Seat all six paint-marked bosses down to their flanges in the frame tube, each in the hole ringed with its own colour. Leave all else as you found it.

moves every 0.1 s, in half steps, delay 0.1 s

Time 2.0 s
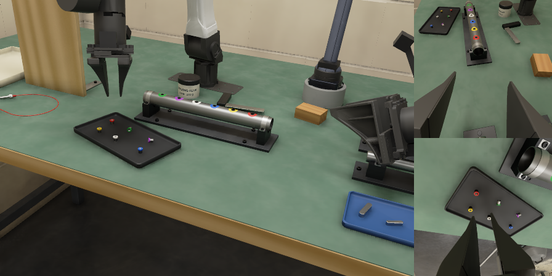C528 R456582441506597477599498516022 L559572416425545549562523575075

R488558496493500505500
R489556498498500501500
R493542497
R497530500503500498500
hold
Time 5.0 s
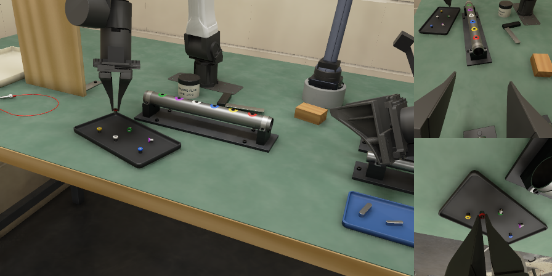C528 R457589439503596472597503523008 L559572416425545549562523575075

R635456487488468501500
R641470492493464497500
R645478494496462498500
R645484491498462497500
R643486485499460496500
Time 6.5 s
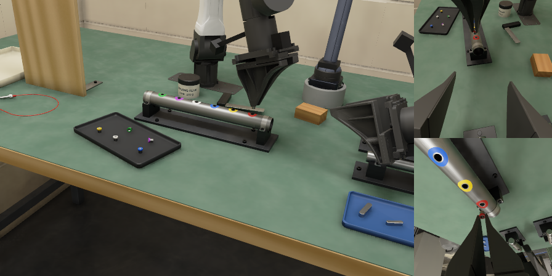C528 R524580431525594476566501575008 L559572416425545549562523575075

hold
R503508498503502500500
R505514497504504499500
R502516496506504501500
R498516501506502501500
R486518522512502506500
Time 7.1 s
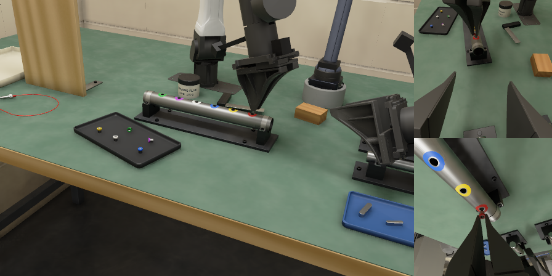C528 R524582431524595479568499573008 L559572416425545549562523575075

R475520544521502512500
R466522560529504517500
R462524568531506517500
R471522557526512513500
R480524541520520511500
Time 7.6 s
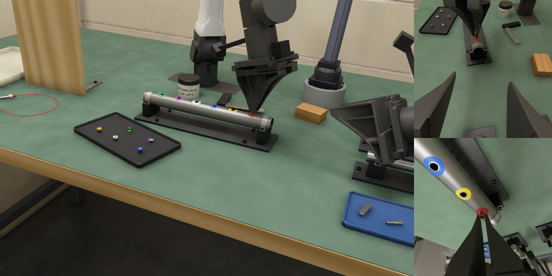C528 R522583432522596480569499572008 L559572416425545549562523575075

R487522531515528507500
R493518522512530504500
R492514520512524504500
R492512520511514505500
hold
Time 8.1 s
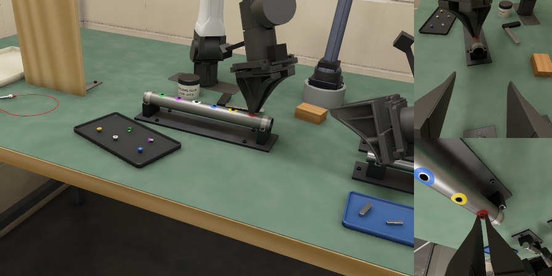C528 R523584432519595477580499560008 L559572416425545549562523575075

hold
R495504511504500502514
R501498502500500500500
hold
R500498500498500501500
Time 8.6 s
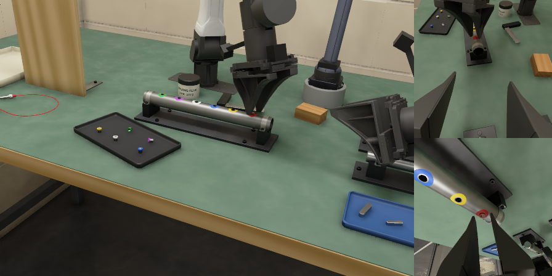C528 R523584432519595477581498559022 L559572416425545549562523575075

hold
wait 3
R500486500494500499500
R498474497492500499500
R488474489492502499500
R469482483493506500500
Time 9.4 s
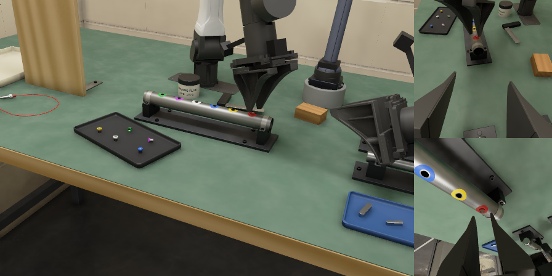C528 R523581431520594474581500559022 L559572416425545549562523575075

R439488472496512501500
R412492461497520502500
R388498451500524503500
R373508447502526503500
R365516450504526502500
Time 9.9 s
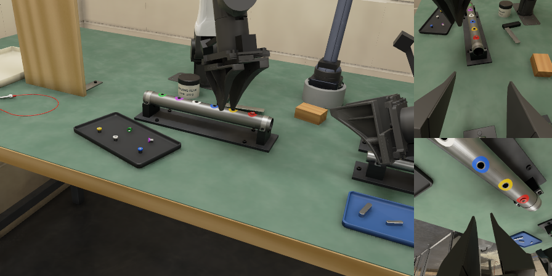C528 R510580425515594470586502550022 L559572416425545549562523575075

R366522455506526501500
R370534457506524501500
R377544459508520501500
R398552466510514500500
R420550473509510499500
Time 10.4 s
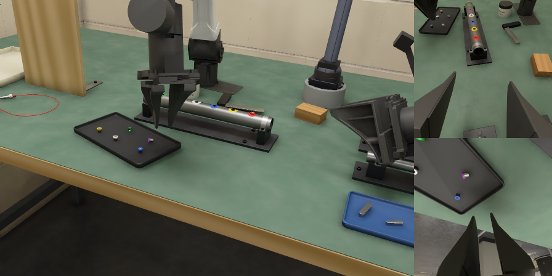C528 R482585415508595471594502534022 L559572416425545549562523575075

R449540482508506497500
R472530491506504498500
R489520498506502498500
R500518503
hold
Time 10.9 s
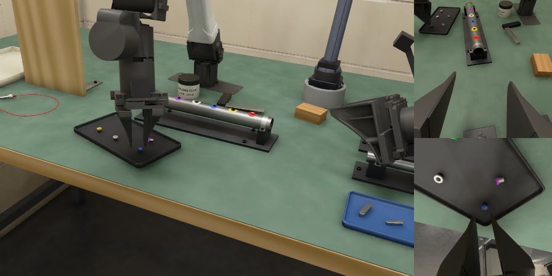C528 R471593411507597476596500529022 L559572416425545549562523575075

hold
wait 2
R502510506503504498495
R505514507505508497500
R505516507507510495500
R503516508508508497500
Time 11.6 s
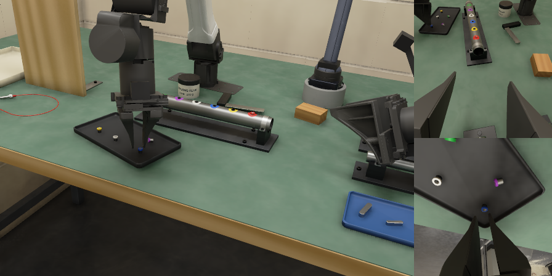C528 R471594411507597476596499528017 L559572416425545549562523575075

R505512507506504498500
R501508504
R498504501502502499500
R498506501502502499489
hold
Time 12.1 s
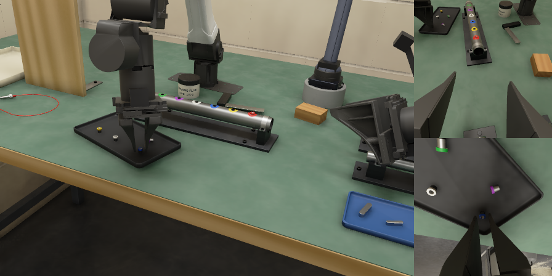C528 R472596413508598480597497523017 L559572416425545549562523575075

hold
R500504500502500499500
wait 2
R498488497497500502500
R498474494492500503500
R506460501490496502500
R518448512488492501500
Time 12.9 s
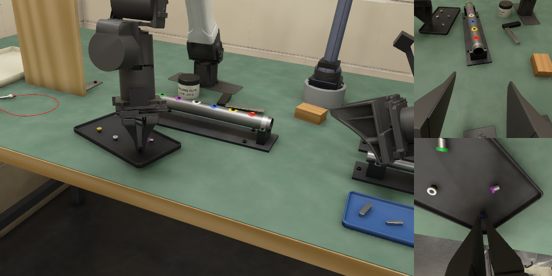C528 R472595412508597479597497524008 L559572416425545549562523575075

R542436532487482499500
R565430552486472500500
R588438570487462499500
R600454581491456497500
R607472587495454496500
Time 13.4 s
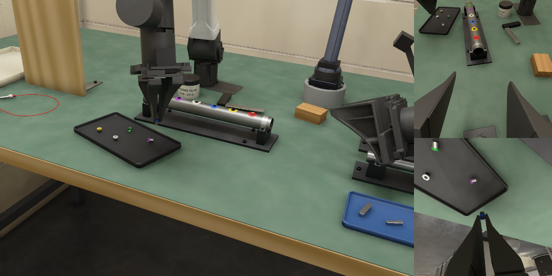C528 R479583417510595471594501535009 L559572416425545549562523575075

R605484588497454495500
R594496583499456496500
R578506573502460496500
R554514553505472497500
R532518532506482498500
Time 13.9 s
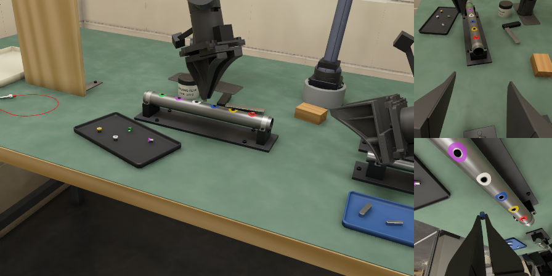C528 R501578434523593472577500564008 L559572416425545549562523575075

R514518517507492500500
R505514507506496501500
hold
R501508502
hold
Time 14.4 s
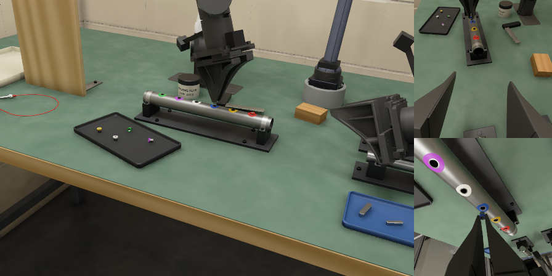C528 R506582439526594478570497571008 L559572416425545549562523575075

hold
R503508500503498500500
R503510500504498499500
R503512500
R500510503504498499500
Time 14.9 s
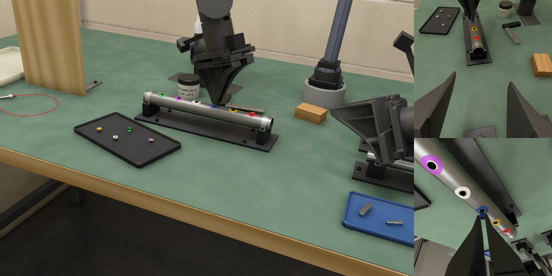C528 R506583440526594480570496572008 L559572416425545549562523575075

R490512521512500504500
R481516543521502510500
R477518558528504512500
R473520565531506513500
R478520552526512509500
R484518540520520508500
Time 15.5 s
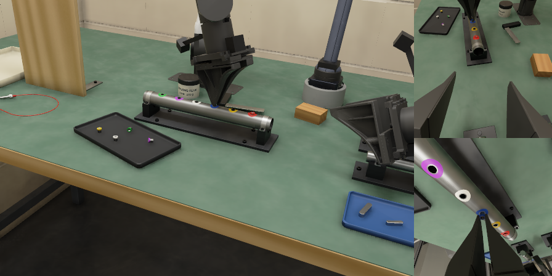C528 R505583441524595482570495571008 L559572416425545549562523575075

R488516528515528504500
R491512518511532502500
R493510517
R492510520511514505500
hold
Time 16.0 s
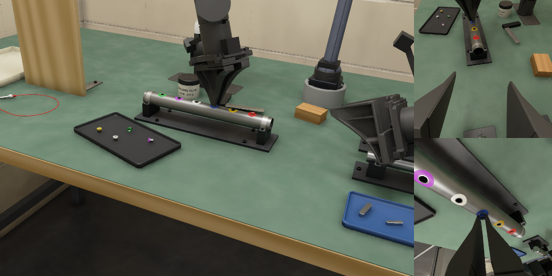C528 R505584440523595479581493558008 L559572416425545549562523575075

hold
R494504509504500502514
R496500501500500500500
R496500501
R497500500
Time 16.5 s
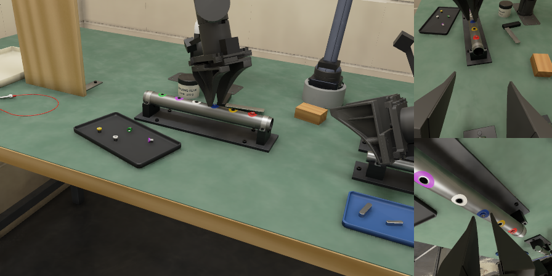C528 R505584440523595478582493558022 L559572416425545549562523575075

hold
hold
R497498500498500501500
hold
hold
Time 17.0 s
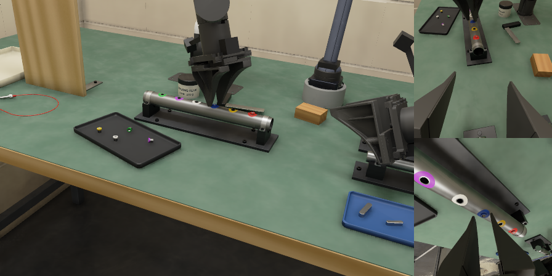C528 R505584440523595478581493558022 L559572416425545549562523575075

hold
hold
hold
R496488498494500502500
R495476496488500501500
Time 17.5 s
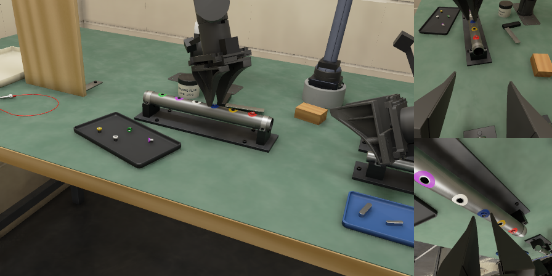C528 R505583440523595478582494558022 L559572416425545549562523575075

R484474491487504502500
R465480488491510504500
R433488484495520506500
R405490479495528506500
R381496476497534507500
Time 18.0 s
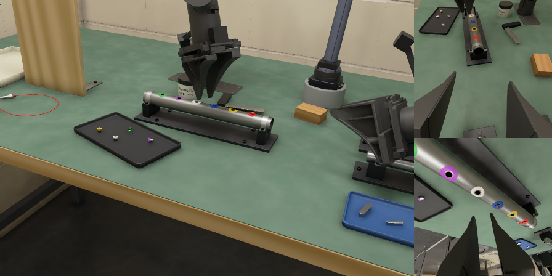C528 R497580438518594470586499551022 L559572416425545549562523575075

R365504475500538507500
R356514476503538505500
R355520477505534504500
R358530482508530504500
R365538484508526504500
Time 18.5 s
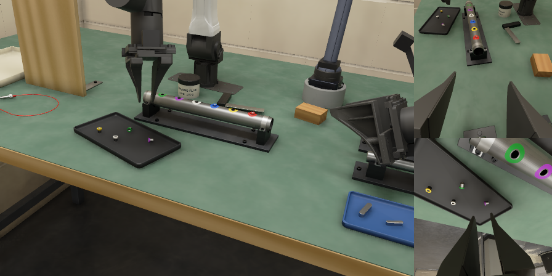C528 R472581433508594468596502529022 L559572416425545549562523575075

R387548488508522501500
R410552490509516499500
R442546494508510497500
R468534496508506497500
R487524499
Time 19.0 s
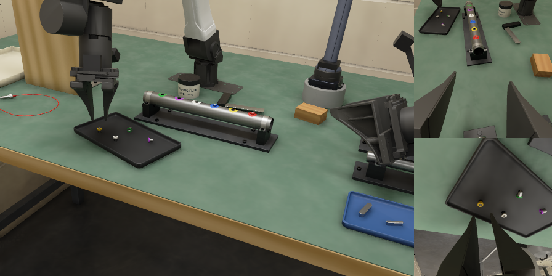C528 R450591430503596474599500514022 L559572416425545549562523575075

R497518500503500498500
R498512501
R499508498502500499500
hold
hold
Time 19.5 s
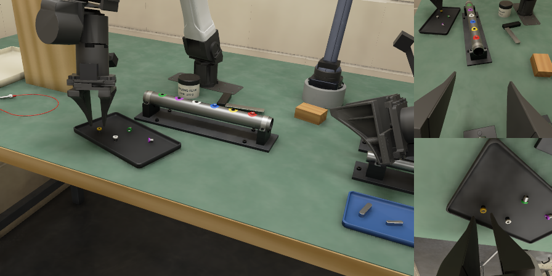C528 R449593430504597476599499513022 L559572416425545549562523575075

R503508500502498499495
R506514501502496496500
R502518503502496496500
R504516502502496496500
R504512502
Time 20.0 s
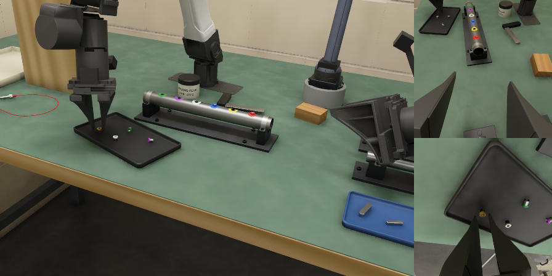C528 R449595431506597477599497515017 L559572416425545549562523575075

hold
R501506502502500499500
R501506502502500499489
hold
hold
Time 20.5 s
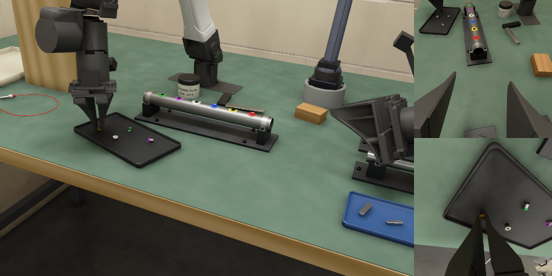C528 R450596431507597478599497516008 L559572416425545549562523575075

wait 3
R499488498497500502500
R498474497493500505500
R506462498491498504500
R523458501491496504500
R553448507488490504500
R586440508488482504500
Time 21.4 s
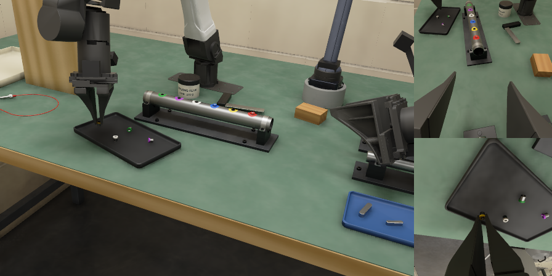C528 R451591430505596474599500516008 L559572416425545549562523575075

R613440512488474501500
R628448513490470500500
R639464518492464499500
R643476520494460499500
R643486520498458497500
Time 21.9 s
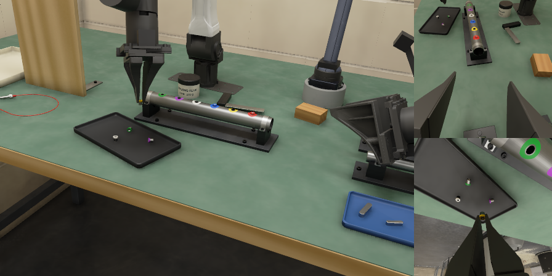C528 R473580432509594466594504535008 L559572416425545549562523575075

R643492520499456496500
R637498519501456494500
R626504517502458496500
R608510512505464497500
R585514507506472498500
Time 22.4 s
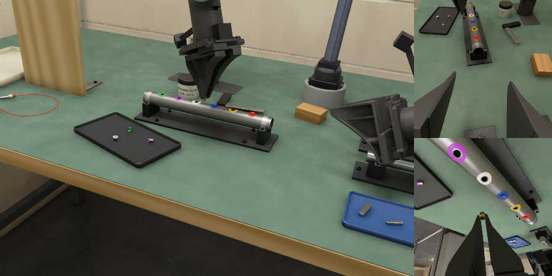C528 R503578434522593470577502563008 L559572416425545549562523575075

R557516504507482500500
R533516502507490500500
R514512500
R507510500504498499500
hold
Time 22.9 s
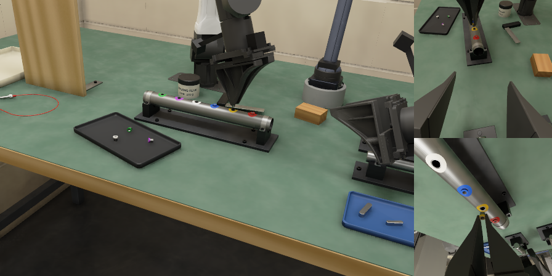C528 R514581436526594477568499573008 L559572416425545549562523575075

hold
hold
hold
R502506499500494500500
R503510498502490499500
R503512500502490499500
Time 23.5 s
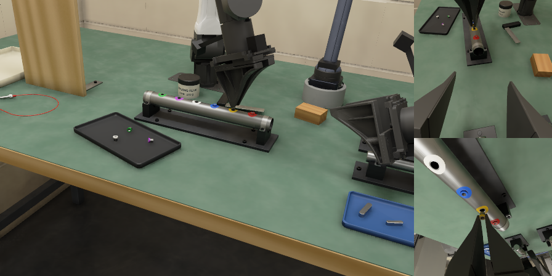C528 R515582436526594478567498574008 L559572416425545549562523575075

R502512506504494499500
R490514524512498506500
R479520544522502511500
R471522559527502515500
R468524566533504516500
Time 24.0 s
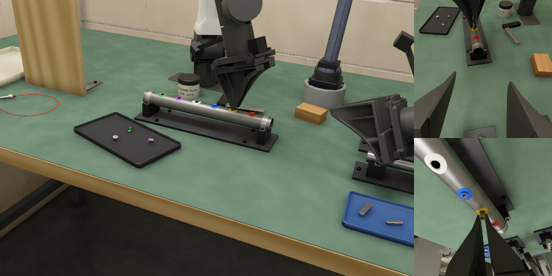C528 R514583436526595480565498576008 L559572416425545549562523575075

R474524554526512513500
R483522541521520510500
R489518530516528506500
R493516522512530504500
R492516520511524505500
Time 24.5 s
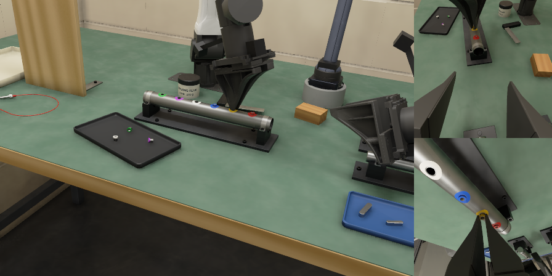C528 R514584436524595479572497569008 L559572416425545549562523575075

hold
hold
R498506511504500502514
R502500503500498500500
R501498502
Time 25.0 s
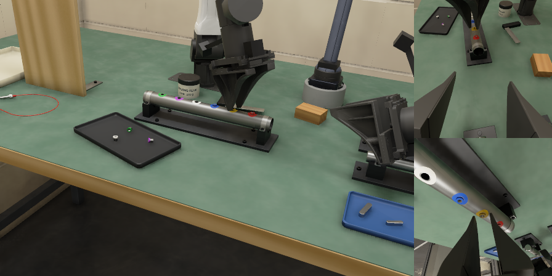C528 R514584436523595478577496564022 L559572416425545549562523575075

R500498500498500501500
hold
hold
R500498500
hold
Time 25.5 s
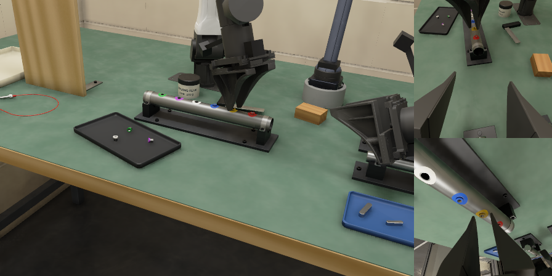C528 R514584436523595478577497564022 L559572416425545549562523575075

hold
hold
hold
R500486500494500499500
R496476498490502500500
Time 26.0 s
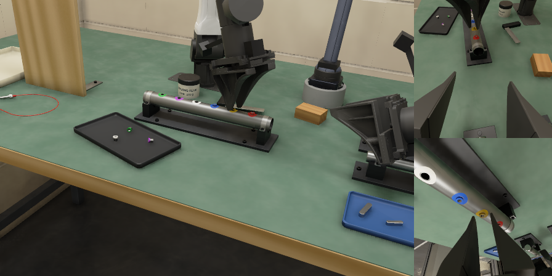C528 R514584436523595477577497564022 L559572416425545549562523575075

R485474493488506501500
R465480488491512501500
R431492482495522503500
R398498476499532506500
R377500471501540504500
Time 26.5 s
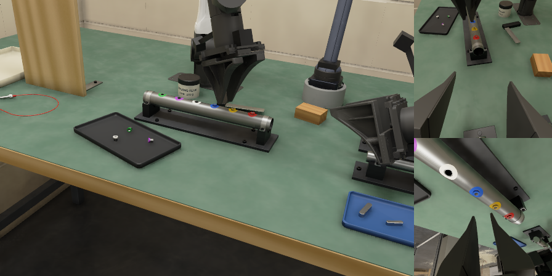C528 R507580434519593470582501557022 L559572416425545549562523575075

R366504469502542503500
R362510470505542504500
R361516468505538504500
R363526471508534504500
R368538475508532501500
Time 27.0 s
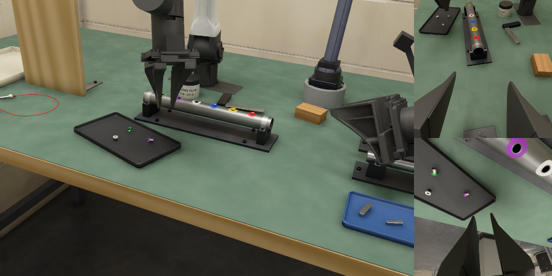C528 R479582427507594468596503530022 L559572416425545549562523575075

R387548478510526500500
R411552484512520499500
R440544488509512499500
R466534490506506498500
R485524496505502497500
